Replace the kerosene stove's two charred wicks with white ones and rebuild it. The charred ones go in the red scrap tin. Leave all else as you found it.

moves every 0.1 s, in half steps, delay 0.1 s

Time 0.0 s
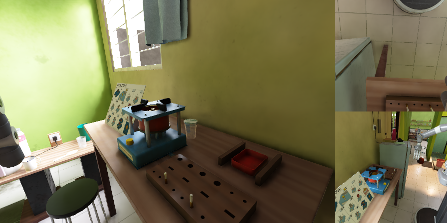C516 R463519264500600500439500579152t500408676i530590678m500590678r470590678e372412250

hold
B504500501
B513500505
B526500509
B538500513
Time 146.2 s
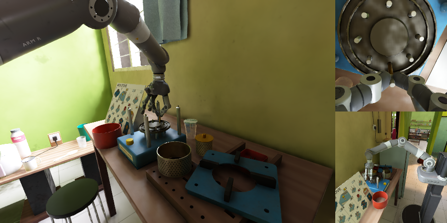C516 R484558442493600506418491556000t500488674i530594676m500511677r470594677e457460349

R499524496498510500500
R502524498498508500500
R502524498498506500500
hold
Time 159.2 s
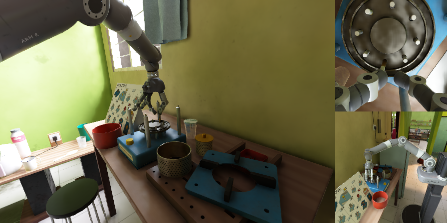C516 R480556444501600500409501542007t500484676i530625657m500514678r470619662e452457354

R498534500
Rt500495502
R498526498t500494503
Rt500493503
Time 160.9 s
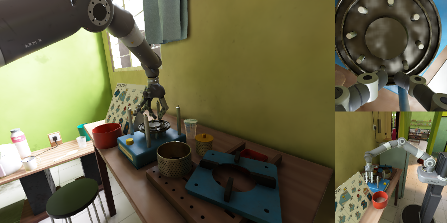C516 R480562444502600500409501542007t500483676i530625657m500514678r470619662e453460354

R498532498
Rt500493503
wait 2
R498522498t500493504
R498510498
R498488498
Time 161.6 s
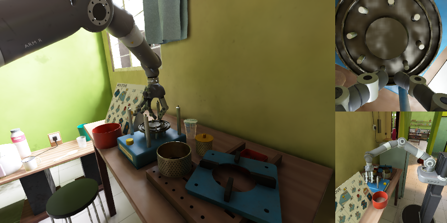C516 R480562444502600500409501542007t500484675i530625657m500514678r470619662e453460354

R499460496t500495503
R501428494t500499500
R500410490t500504498
R499408486500502500500t500505497
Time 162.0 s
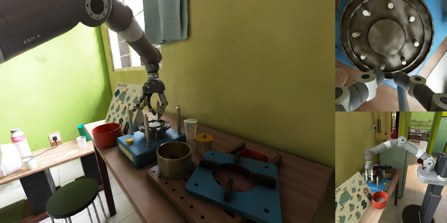C516 R480554443500600500409500542013t500478679i530625657m500514678r470619662e452456352

R496416481498506500500t500505498e487462478
R488442474495516505500
R481470472492526508500t500502499
R480488468490532509500
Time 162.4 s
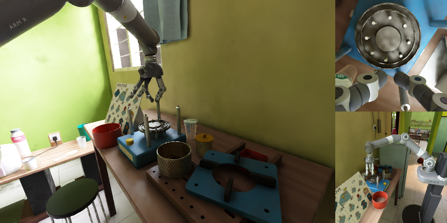C516 R478536439499600499412499547008t500483677i530625657m500514678r470619662e449448347

R478490466489532507500
R477490462489530507500
R477488464490530509500
R481492470492526508500
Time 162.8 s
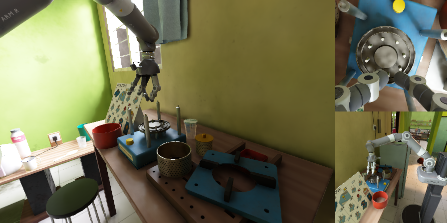C516 R473533431493599493426499567007t500484676i530625657m500514678r470619662e447443345

R484494477493520506500
R490496482495514503500
R493498489497508503500
hold
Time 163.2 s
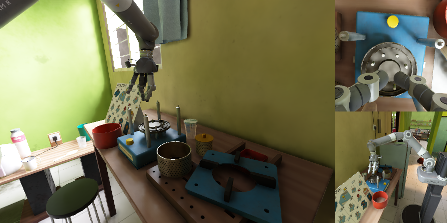C516 R470531426487599490438500578007t500484676i530625657m500514678r470619662e446441342

hold
R500500500500500500500
hold
Rt500499500m500501500r500505496
Rt500489504i500495504m500511503r500500499
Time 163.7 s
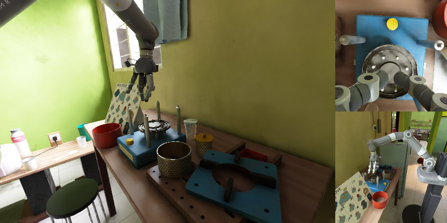C516 R469531425486598489439500579007t500484676i530625657m500514678r470619662e446441342

Rt500469508i500485512m500532506r500490507
Rt500439504i500474517m500551506r500483511
Rt500437499i500471517m500561499r500480512
Rt500449493m500541496r500488506
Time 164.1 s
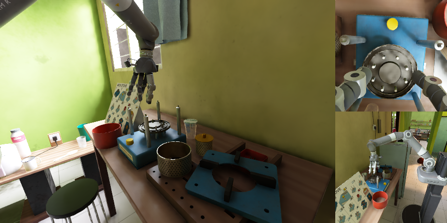C516 R469531425486598489439500579059t500459683i530612667m500541685r470607671e446441342

Ri500489505m500529493r500495501
Rt500486495r500502498
hold
R502500500t500501498i500495500m500499498r500494499
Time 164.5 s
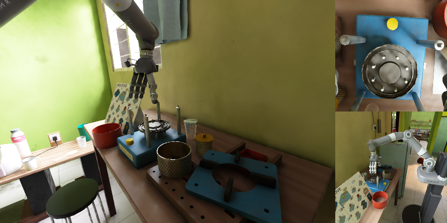C516 R469531425486598489439500579152t500409677i530591678m500589679r470593678e446441342

R508496498500504500500t500511499i500487500m500489499r500485500
R519492496500510498500i500488500
R537486493500516498500t500510499i500489500m500489500r500489500
R553480490501522496500t500508500i500489500m500488500r500488500
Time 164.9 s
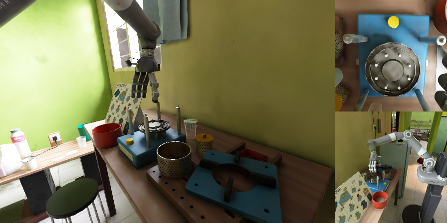C516 R472530425487599490443501582137t500419676i530579678m500579678r470579678e446441342

R569476486501530496500t500507500i500489500m500488500r500488500
R579472486501534496500t500506500i500489500m500489500r500488500
R583478487501536494500t500506500i500490500m500495500r500495500
R581488487499536494500t500507499i500495500m500495500r500495500
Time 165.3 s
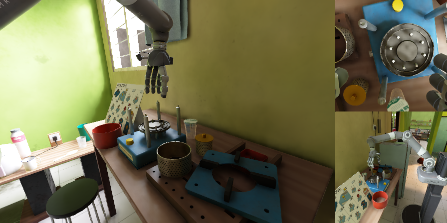C516 R486525422488599493460501592118t500426676i530567678m500567678r470567678e449442341

R579502488499536494500t500508499i500496500m500495500r500495500
R581516487501536494500t500506500i500500499m500500499r500499500
R582534489501536494500t500505501i500494500m500496500r500495500
R580550490501536494500t500501500i500499500m500499500r500499500
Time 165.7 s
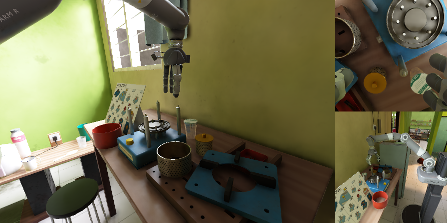C516 R506526419490599496491503600105t500434676i530561678m500562678r470562678e453448342

R576562493501536494500t500502500i500499500e536554506
R574568491501536494500t500511500i500495500m500493500r500494500
R564576485501536494500t500503499i500501500m500499500r500500501
R551580482501536494500m500501500r500501500
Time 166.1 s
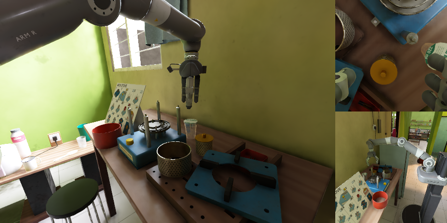C516 R523540417493600498520503598096t500439676i530558678m500558678r470558678e461460345

R538582479502536491500m500503500
R531584474502536491500t500498500
R523576474501532494500
R516562480501526496500
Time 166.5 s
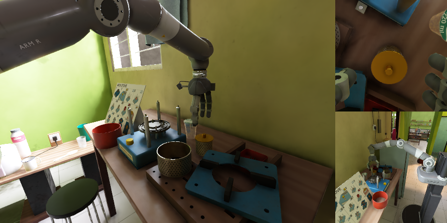C516 R531556412498600500543502590098t500438676i530560678m500560678r470560678e466467343

R511542487501518496500
R506526490502510498500
R501512496
hold
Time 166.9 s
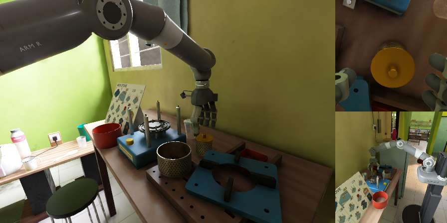C516 R534567409500600500556500583099t500437676i530560678m500560678r470561678e467469342

hold
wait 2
R504508499
R506518499
R510534500
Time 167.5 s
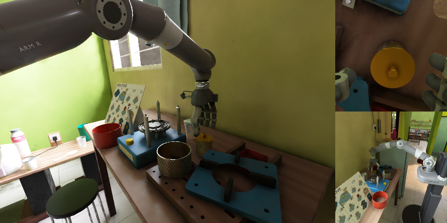C516 R534567409500600500556500583099t500437676i530560678m500560678r470561678e468469342

R512546499
R508556498
R504552501
R500538500
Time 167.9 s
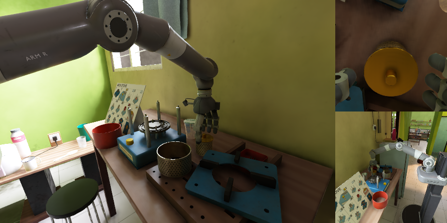C516 R536577409500600500556500583099t500437676i530560678m500560678r470561678e470476343

R500524500
R500510500
hold
hold
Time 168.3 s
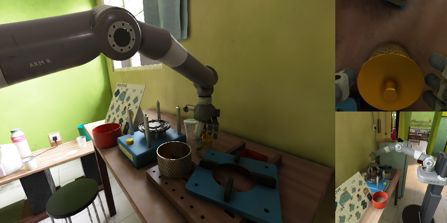C516 R536583409500600500556500583099t500437676i530560678m500560678r470561678e470479344

Rt500505500i500496500m500496500r500496500
Rt500506500i500495500m500495500r500495500
Ri500495500m500495500r500495500
Ri500495500m500495500r500495500
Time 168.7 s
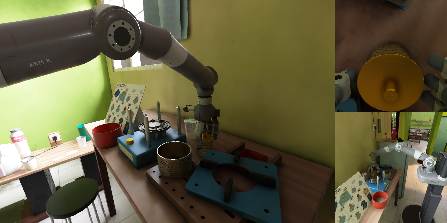C516 R536583409500600500556500583092t500441676i530557678m500557678r470557678e470479344

Ri500495500m500495500r500495500
Ri500495500m500495500r500495500
Rt500503500i500495500m500495500r500495500
Rt500505500i500495500m500495500r500495500
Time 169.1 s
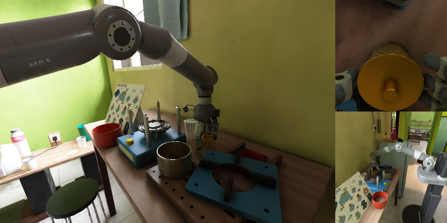C516 R536583409500600500556500583085t500443676i530551678m500551678r470552678e470479344

Ri500495500m500495500r500495500
Rt500505500i500495500m500495500r500495500
Rt500505500i500495500m500495500r500495500
Rt500505500i500495500m500495500r500495500
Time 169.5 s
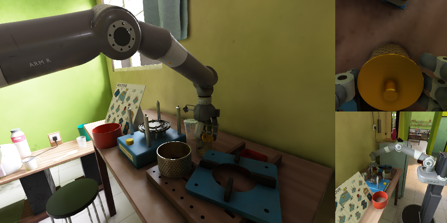C516 R536583409500600500556500583076t500447676i530547678m500546678r470547678e470479344

Rt500499500i500495500m500500501r500495500
Rt500499500i500495500r500495500
Ri500495500r500495500
Ri500495500m500499499r500495500
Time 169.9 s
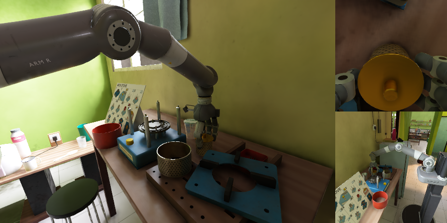C516 R536583409500600500556500583075t500447676i530540678m500546679r470541678e470479344

Ri500495500r500495500
Ri500495500r500495500
Ri500495500r500495500
Ri500495500r500495500
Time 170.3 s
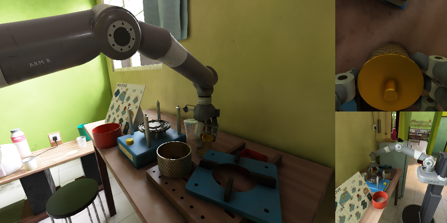C516 R536583409500600500556500583075t500447676i530535678m500546678r470535678e470479344

Ri500501500r500495500
Ri500501500r500495500
Rt500503500i500498499m500499500r500499499
Rt500508500i500494499m500496500r500497499
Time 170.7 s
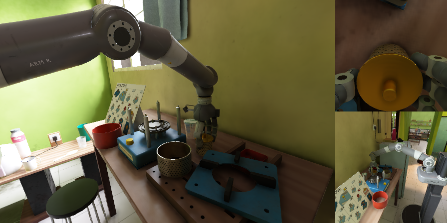C516 R536583409500600500556500583075t500447676i530535678m500545678r470531678e470479344

Rt500514499i500492499m500494500r500495499
Rt500515498m500493499r500493498
Rt500515498i500492498m500493499r500492498
Ri500491498m500492499
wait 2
R500490500
R500478500
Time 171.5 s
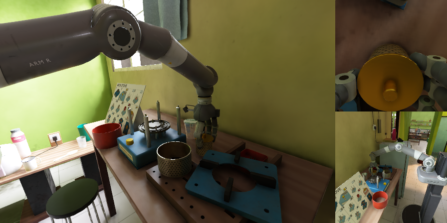C516 R536583409500600501556500583071t500449676i530533678m500544678r470531678e470479344

R498456500
R494438499500498500500e495466489
R487420499500488500500
R483408498500478500500
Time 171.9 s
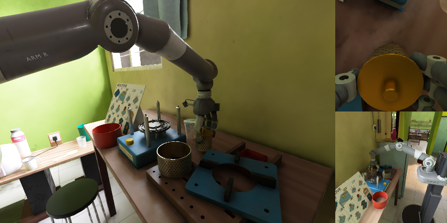C516 R536577409500600500556500583071t500449676i530533678m500544678r470531678e469474342

R477400499498474500500
R475398500498474500500
R476398501500474500500
R473400500500472500500
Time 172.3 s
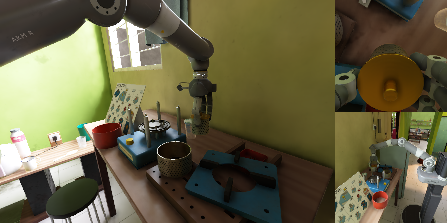C516 R531554409500600500539500592071t500449676i530533678m500544678r470531678e465461339

R462404505498470500500
R450412514498470502500
R439426520498468502500
R434442524498466500500e472464492
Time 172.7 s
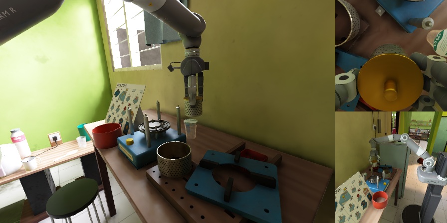C516 R523533410500600500518500598071t500449676i530533678m500544678r470531678e458449337

R427458529500464500500
R421472532500464500500
R414482536498464500500
R409490540498464502500
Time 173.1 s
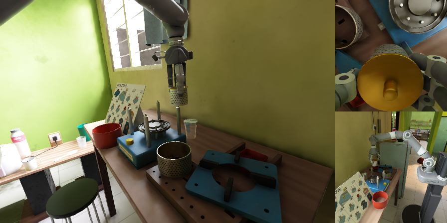C516 R507524416501600500490500600071t500449676i530533678m500544678r470531678e451441335

R409494541500466502500
R413500541500466500500
R424514536500466500500
R439534528500468502500
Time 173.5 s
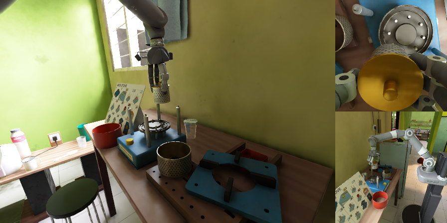C516 R487523425501600500464500593071t500449676i530533678m500544678r470531678e445437337

R462562521500470502500
R479584515500472500500
R490582509500480500500e525530513
R495568503500490502500
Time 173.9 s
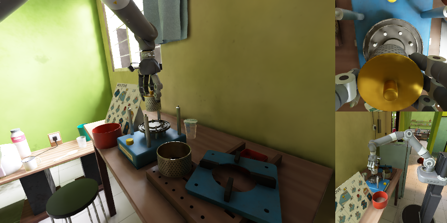C516 R478536431500600500443501582071t500449676i530533678m500544678r470531678e446440341

R498544500
R500526498502500500500
R500510500
hold
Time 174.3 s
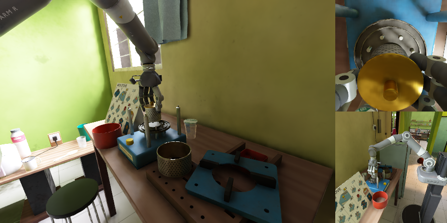C516 R477547431500600500439500579071t500449676i530533678m500544678r470531678e449444343

hold
hold
hold
hold
hold
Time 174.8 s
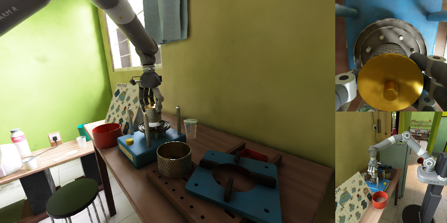C516 R477547431500600500439500579071t500449676i530533678m500544678r470531678e449444343

R498498498
hold
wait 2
R502504500
R502512502
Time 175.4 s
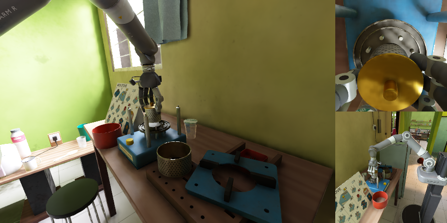C516 R477547431500600500439500579071t500449676i530533678m500544678r470531678e449444342

R500522502
R500528502
R500524500
R500518498
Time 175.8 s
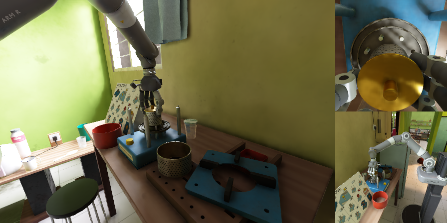C516 R477551431500600500439500579071t500449676i530533678m500544678r470531678e450446344

R500512498
R500508500
R500504500
hold
